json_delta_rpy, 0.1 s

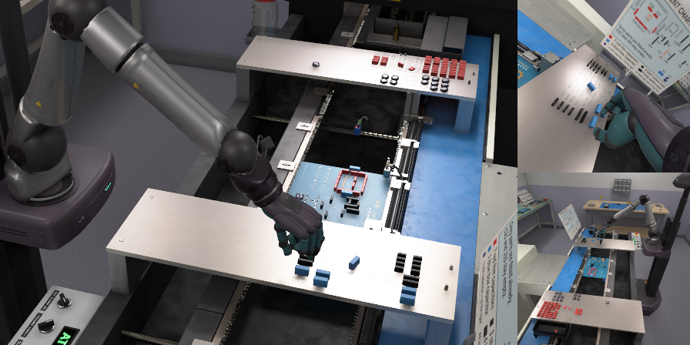R 615 -45 299, 3 0 -100, 100 1 3, 16, tips 15 25 124, 15 69 125, 6 44 74, -10 40 66, -21 39 60. Base. Camera 826 -1076 1196, -22 79 -57, 96 28 1

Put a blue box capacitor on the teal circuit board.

{"arm": {"position": {"x": 0.5, "y": -3.3, "z": -1.9}}}
